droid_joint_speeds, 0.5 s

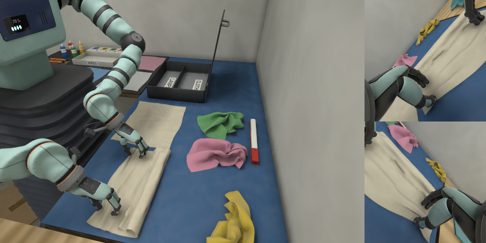R joints 4 45 -36 109 25 -62 66, 386 -261 15, 4 0 -100, 100 3 4, 31, tips 13 18 105, 18 61 105, 3 61 106. L joints 56 10 -94 86 42 -95 135, 371 -56 15, 3 0 -100, -100 0 -3, 30, tips 13 -18 104, 18 -61 105, 3 -61 105. Torso joints 356. Base. Camera 662 -528 527, -21 79 -58, 97 25 0

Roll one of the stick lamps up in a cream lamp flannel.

[0.00, -0.01, -0.01, -0.03, -0.01, 0.02, -0.01, 0.64, 0.002, 0.002, 0.000, 0.000, -0.004, 0.000, 0.000, -0.003, 0.000, -0.01, -0.01, -0.01, -0.04, -0.02, 0.03, -0.01, 0.64, -0.001, -0.005, 0.000, 0.000, 0.004, -0.001, 0.000, 0.000, 0.000, 0.000, 0.000, 0.000, 0.000]
